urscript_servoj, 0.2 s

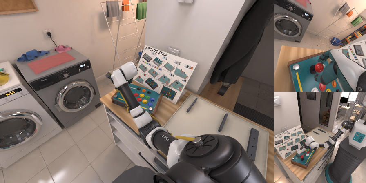R joints 33 13 96 -3 -93 21, 563 -347 112, -1 0 -100, 91 -42 0, 42, tips 15 18 124, 24 75 125, 6 76 125, -10 41 63, -22 39 56. Torso joints 364. Base. Head -38 42. Camera 71 -55 611, 57 -45 -69, -61 -79 2
servoj([0.5747, 0.2186, 1.6763, -0.0451, -1.6296, 0.3609])
rq_move(143)
set_thumb([0.015, 0.018, 0.124])
set_index([0.024, 0.075, 0.125])
set_middle([0.006, 0.076, 0.125])
set_ring([-0.010, 0.041, 0.063])
set_little([-0.022, 0.039, 0.056])
set_torso([0.364])
set_base([0.000, 0.000, 0.0000])
set_head([-0.6618, 0.7331])

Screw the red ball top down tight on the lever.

servoj([0.5572, 0.3877, 1.7067, 0.4094, -1.5822, 0.0225])
rq_move(142)
set_ring([-0.010, 0.040, 0.065])
set_little([-0.022, 0.039, 0.057])
set_base([0.000, 0.000, 0.0002])
